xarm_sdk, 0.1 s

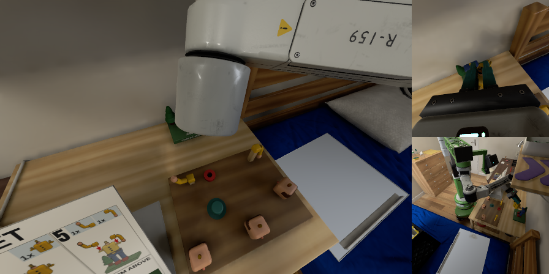R 805 343 234, 76 37 -53, 44 -90 0, 16. Base. Head 20 53. Camera 512 220 452, 57 20 -80, 34 -94 0
arm.set_servo_cartesian([804.6, 343.0, 233.7, -179.6, -58.0, 25.5])
arm.set_gripper_position(141)
base.move(0.0, 0.0, 0.0)
head.move(19.8, 52.8)

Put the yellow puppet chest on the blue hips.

arm.set_servo_cartesian([816.4, 361.0, 235.3, -180.5, -58.0, 15.8])
arm.set_gripper_position(116)
base.move(0.2, 0.1, 0.0)
head.move(19.7, 52.7)
